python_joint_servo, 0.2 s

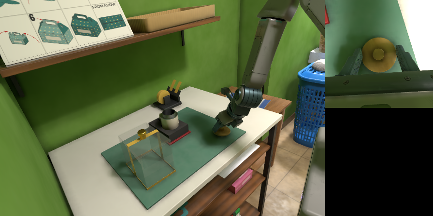R joints 38 41 30 140 37 -39 147, 485 -106 41, 50 -23 -83, -41 -91 0, 64. Torso joints 519. Camera 188 565 543, 60 -65 -47, -77 -62 -14
arm.servo_j([0.660, 0.717, 0.530, 2.440, 0.637, -0.674, 2.573])
arm.gripper.move(0.064)
torso.move(0.519)

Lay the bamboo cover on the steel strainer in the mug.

arm.servo_j([0.660, 0.723, 0.530, 2.439, 0.634, -0.680, 2.575])
